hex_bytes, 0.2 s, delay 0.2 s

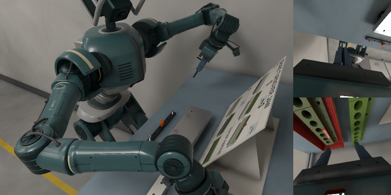R 134 478 209, 49 82 -30, 51 0 86, 74. L 198 415 837, -35 90 25, -55 1 -83, 5. Base. Camera 586, -4 55 83, 100 6 0

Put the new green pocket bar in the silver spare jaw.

8058C88EA7F182D7FC542800800800800800800FFF800800800
